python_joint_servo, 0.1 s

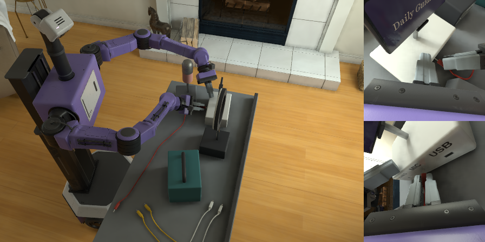R joints 89 10 75 85 16 54 118, 626 118 37, 76 39 -52, -8 -74 -67, 11. L joints 87 43 89 67 113 62 -76, 677 164 78, 30 -71 -64, -93 -38 -2, 0. Torso joints 606. Base. Camera 638 -940 1140, -7 65 -75, 100 8 -2
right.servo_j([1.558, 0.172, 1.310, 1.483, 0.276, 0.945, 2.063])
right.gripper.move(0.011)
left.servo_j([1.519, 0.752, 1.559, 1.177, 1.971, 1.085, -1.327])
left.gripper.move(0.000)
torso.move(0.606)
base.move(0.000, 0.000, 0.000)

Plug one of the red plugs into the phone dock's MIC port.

right.servo_j([1.550, 0.152, 1.313, 1.420, 0.294, 0.916, 2.046])
right.gripper.move(0.000)
left.servo_j([1.506, 0.730, 1.546, 1.144, 1.965, 1.093, -1.338])
torso.move(0.605)
